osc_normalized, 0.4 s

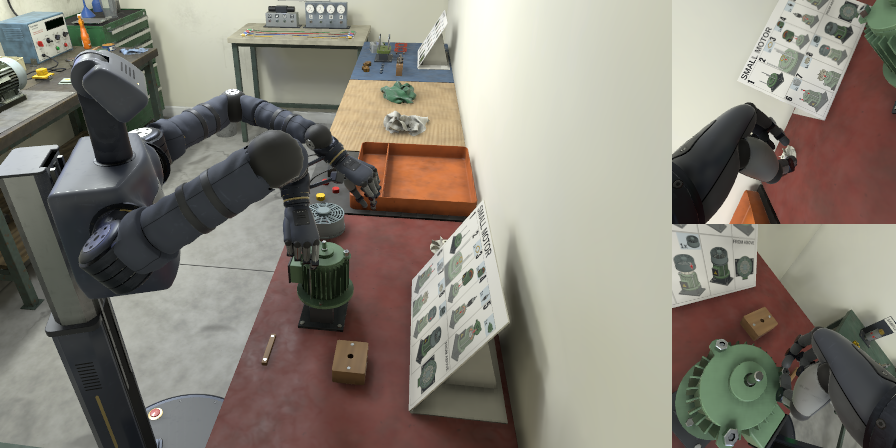R 427 -87 166, -1 0 -100, 2 -100 0, 0, tips 14 37 106, 19 59 109, 7 45 63, -10 42 56, -22 42 51. L 623 130 175, 36 -6 -93, -53 81 -25, 7, tips 15 -31 124, 16 -63 125, 6 -43 74, -10 -41 66, -21 -39 59. Base. Camera 299 -1021 873, 17 83 -54, 98 -21 -1

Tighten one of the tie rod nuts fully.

[0.006, -0.002, 0.000, 0.007, -0.005, -0.185, 1.00, 0.000, 0.000, 0.000, 0.000, 0.000, 0.000, 0.000, 0.000, 0.000, 0.000, 0.000, 0.000, 0.000, 0.000, 0.000, 0.000, 0.000, 0.000, 0.000, 0.000, 0.000, 0.86, 0.000, 0.000, 0.000, 0.000, 0.000, 0.000, 0.000, 0.000, 0.000, 0.000, 0.000, 0.000, 0.000, 0.000, 0.000, 0.000, 0.000, 0.000]
